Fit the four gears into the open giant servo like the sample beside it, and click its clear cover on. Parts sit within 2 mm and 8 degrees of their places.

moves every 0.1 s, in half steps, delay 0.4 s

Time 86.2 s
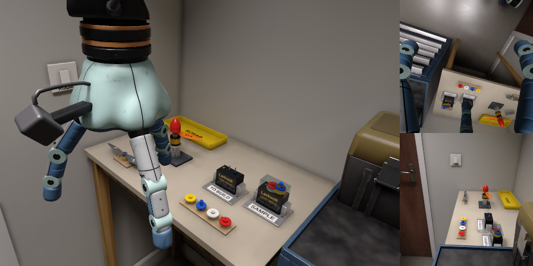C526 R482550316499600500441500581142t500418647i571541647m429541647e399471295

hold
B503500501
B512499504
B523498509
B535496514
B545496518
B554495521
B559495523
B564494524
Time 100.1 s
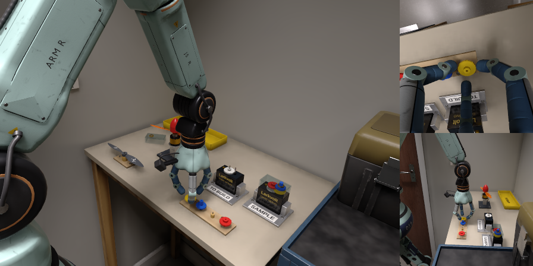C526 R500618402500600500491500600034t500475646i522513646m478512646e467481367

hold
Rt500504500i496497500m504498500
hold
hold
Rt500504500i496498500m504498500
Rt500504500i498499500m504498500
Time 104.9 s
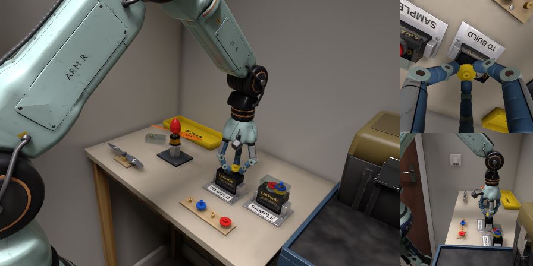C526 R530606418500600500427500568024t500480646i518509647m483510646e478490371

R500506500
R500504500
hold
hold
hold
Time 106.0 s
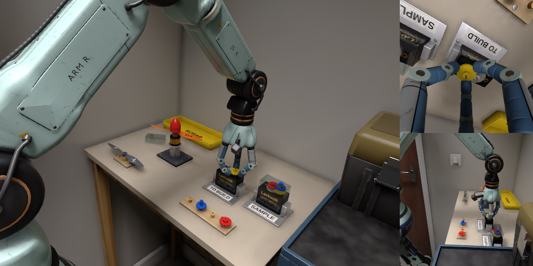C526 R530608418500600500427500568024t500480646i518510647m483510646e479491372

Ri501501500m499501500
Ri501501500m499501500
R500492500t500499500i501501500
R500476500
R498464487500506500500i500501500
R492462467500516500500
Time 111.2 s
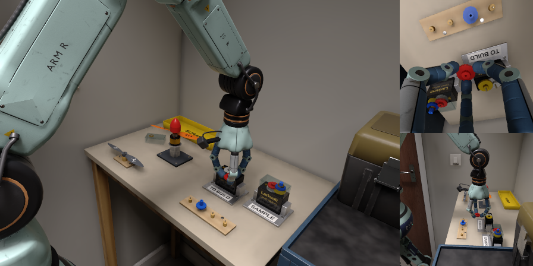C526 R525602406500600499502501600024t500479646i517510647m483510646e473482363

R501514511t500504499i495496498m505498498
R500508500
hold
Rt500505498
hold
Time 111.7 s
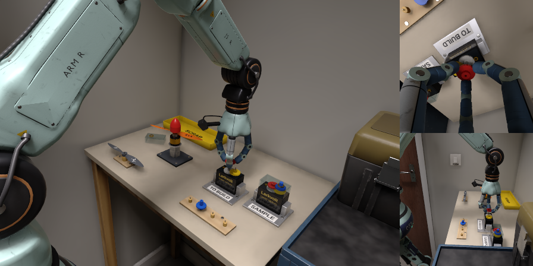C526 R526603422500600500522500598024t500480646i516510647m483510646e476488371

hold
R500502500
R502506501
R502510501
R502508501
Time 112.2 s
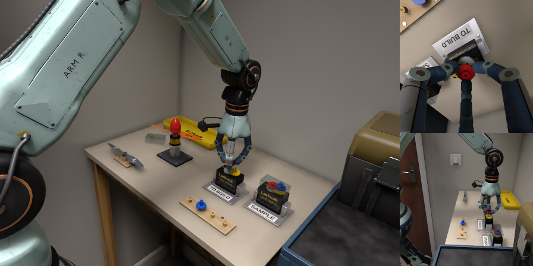C526 R526603421500600500522500598024t500479646i517510647m483510646e476489372

R500506500
R500506500
R500506500
R500506500
R500506500
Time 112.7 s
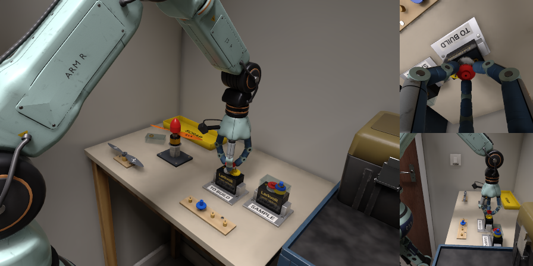C526 R527605422500600500522500598024t500480646i517510647m483510646e477490372

R500498500
hold
hold
hold
hold
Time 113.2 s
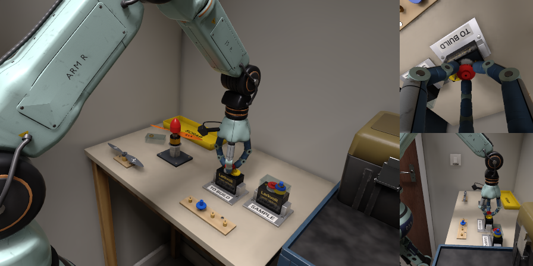C526 R526606422500600500522500598024t500479646i517510647m483510646e477490373

hold
hold
R500496500
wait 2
R500502500
R500504500
R500504500
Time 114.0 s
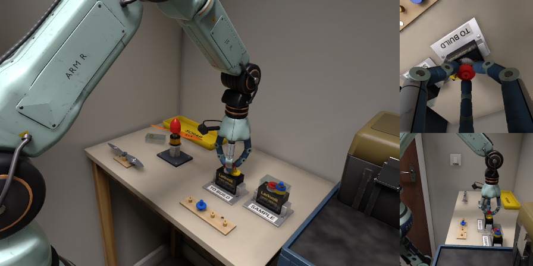C526 R527605422500600500522500598024t500479646i517510647m483510646e477490372

R500504500
R500506500
R500506500
R500504500
hold
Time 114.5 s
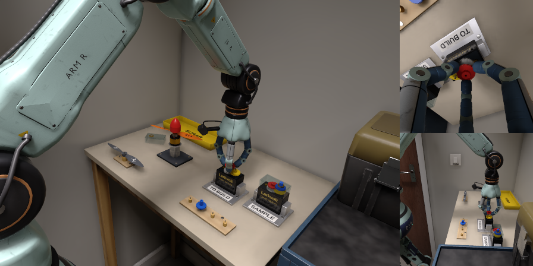C526 R526606422500600500522500598024t500479646i517510647m483510646e477490373

hold
Rt500504499i495496498m504499499
Rt500501499i498499499m502500499
Rt500499500i501500500m499500500
Rt500497500i503502500m497501500
Rt500497500i503502500m497501500
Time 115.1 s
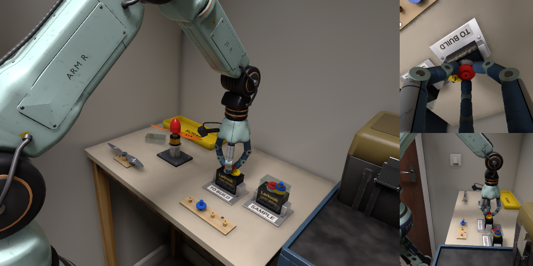C526 R526607422500600500522500598024t500479646i517510647m483510646e477490373

Rt500497500
Rt500499500i503502500
Ri502501500m499501500
hold
R500486500
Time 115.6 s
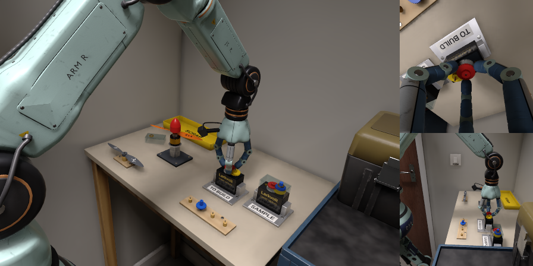C526 R526607422500600500522500598029t500477647i519511647m481511646e477490373

R498472496500498500500i499500499
R484470476500486500500
R466478454500474500500
R451494434498466499500
R442512423497466500500
R442530421499464502500
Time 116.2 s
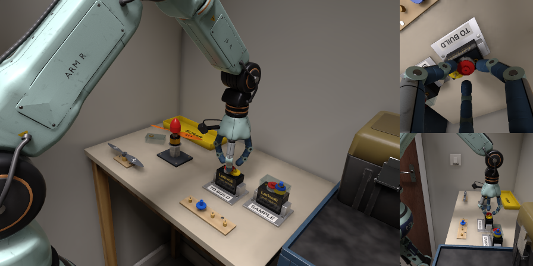C526 R526604421500600500521500598033t500476647i522512647m479512646e476489372

R445542426499464502500
R459550443500466500500
R472550462500468500500
R486538480499478502500
R495522493
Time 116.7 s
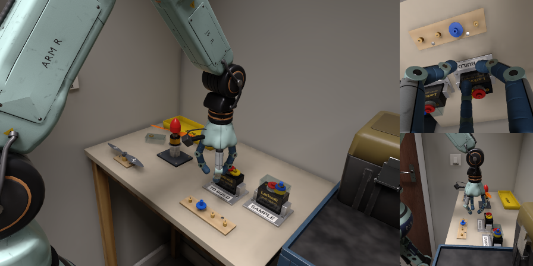C526 R514604404500600500492500600032t500476647i521512646m479512646e468479362

R498510499
hold
hold
hold
R502510501
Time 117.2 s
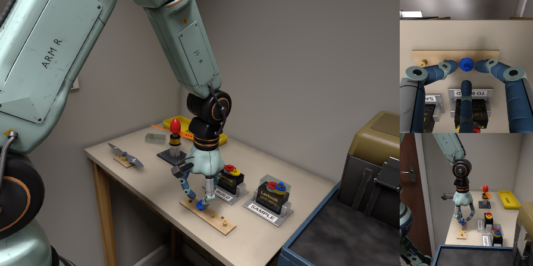C526 R507615395499600500470500595032t500476647i521512646m479512646e469480362

R500520500
R500524500
R500520500
R500514500
R500508500
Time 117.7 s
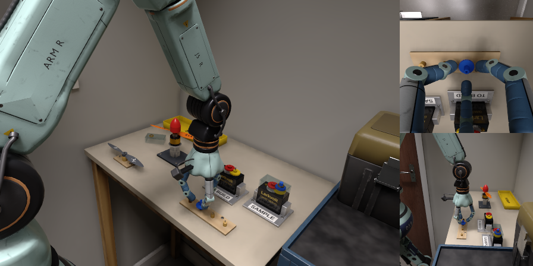C526 R507617395499600500470500595032t500476647i521512646m479512646e470481363

hold
hold
R500500500t500505500i497498500m504498500
hold
Rt500505500i497498500m504498500
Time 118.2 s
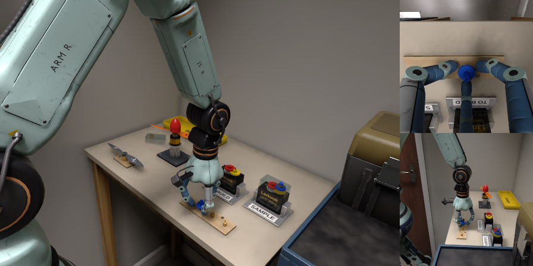C526 R507621395499600500470500595032t500476647i521512646m479512646e473483365

Rt500505500i496498500m504497500
Rt500505500i496498500m504497500
Rt500501500i499499500m501499500
Rt500504498i495497498m505497497
Rt500504497i495497497m506497496
Rt500506498i493496497m508496497
Rt500506498m507496498
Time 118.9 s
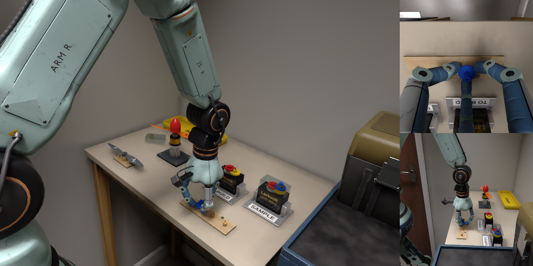C526 R507621395499600500470500595023t500482647i518510647m483510647e473483365

hold
hold
hold
R500490500t500507497i491495496m509495495
R502480501500498500500t500508497
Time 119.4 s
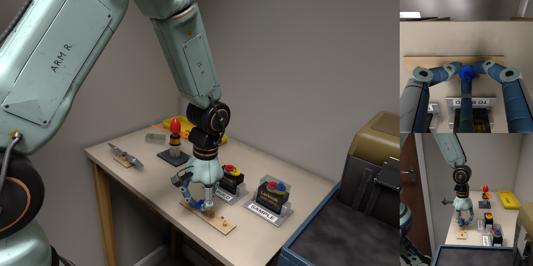C526 R507621395499600500470500595022t500482647i517510646m484510647e473483365

R509466511500488500500m510495495
R520456520500478500500m509495496
R533448532500474500500
R543448542500472500500
R549450550500472500500
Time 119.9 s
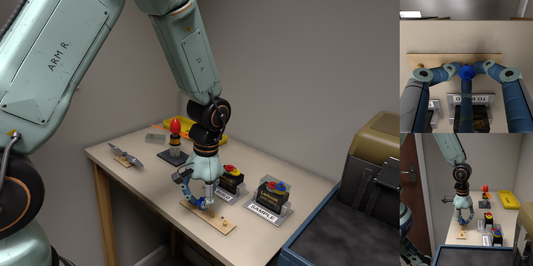C526 R507618395499600500468500595021t500482647i517510646m484510646e472482364

R552454553500472500500
R555462556500472500500
R558470555500472500500
R547492546501472498500
R534512534501474498500
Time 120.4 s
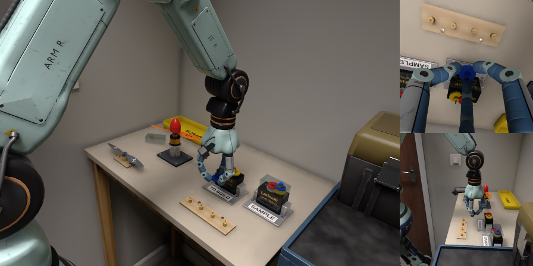C526 R518604406499600500446500584021t500483647i517510646m485510647e470481363

R517518517501484498500
R506514505i490496496m508493496
R500508500
hold
R500500500
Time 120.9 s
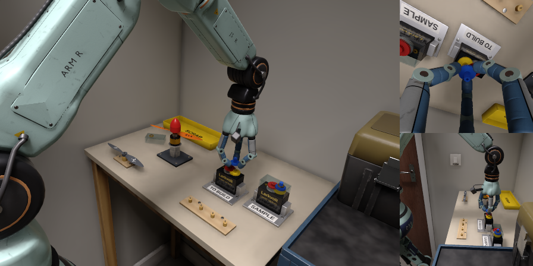C526 R530601418499600500427500568021t500483647i517510646m485510647e476487369

hold
hold
R500502500
R502506501
R503510500i491494496m510496496
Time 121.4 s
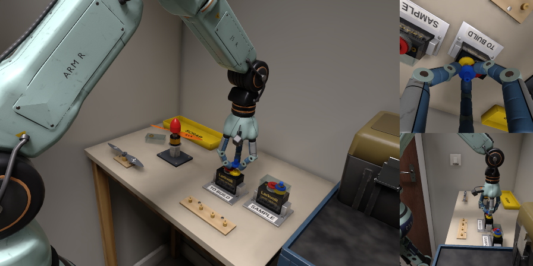C526 R530603418500600500426500567021t500483647i517511646m484509647e477489370

R503508500
R500506500
R500506500
R500506500
R500506500
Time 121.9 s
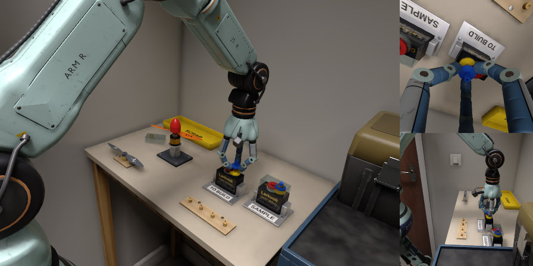C526 R531604418500600500426500568021t500483647i517511647m484509647e478489370

hold
R500504500t500506497i492496496m507494496
R500504500
hold
hold
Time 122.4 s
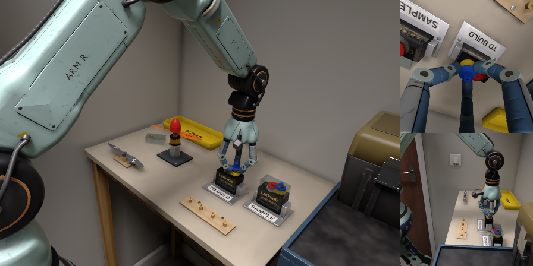C526 R531605418500600500426500568021t500483647i517510647m485510647e478490371

hold
Rt500503499i495498499m503497499
Rt500501500i500500501m501500500
Rt500498500i502501500m498501500
Rt500496499i503502499m497502499
Rt500495499i504502499m496502499
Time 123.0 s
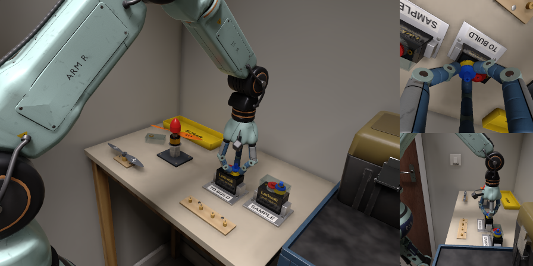C526 R530606418500600500426500568021t500483647i517510646m485510647e479490371

Rt500496500
Ri501500500
hold
R500492500t500499500
R500478500i499500500
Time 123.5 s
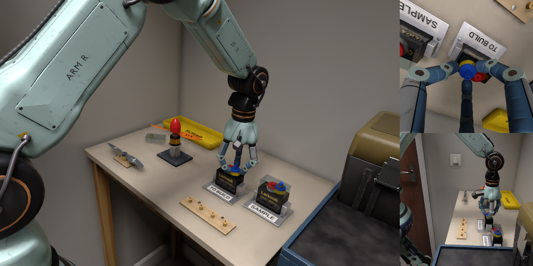C526 R531606418500600500426500568030t500478646i521512646m481512646e479490371

R491460508500506500500t500488500i510506500m489505500
R476444524500518500500t500486500i511507500m488506500
R461438543499532502500
R448440560499544502500
R440444572500554500500
R439452579500558500500
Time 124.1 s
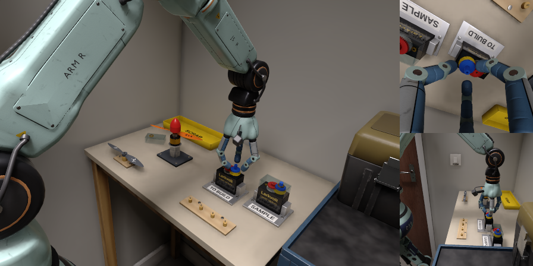C526 R530601419500600500427500569035t500474647i522513646m478513646e477488370

R439460582500558503500
R439466585500558503500
R441472586502558501500
R440478588502558501500
R439484592502558501500
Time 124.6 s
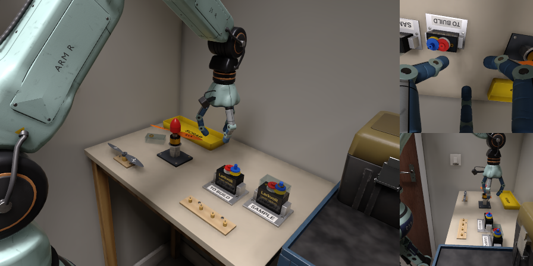C526 R516586435500600499462501592059t500462647i532519646m468519646e468485373

R440492594502558501500
R441502592502558501500
R440510591500560500500
R440524588500554500500
R439540582503546500500
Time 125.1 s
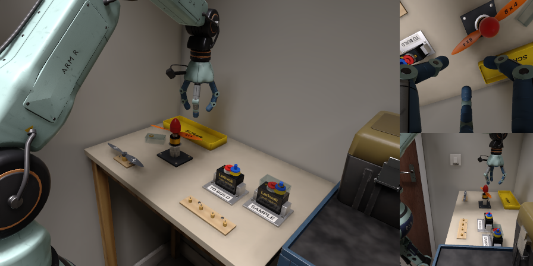C526 R500579459500600499515501599059t500462647i532519646m468519646e463491384

R441558568503534500500
R444574549502520501500
R447588528502508501500
R451598511
R460590494
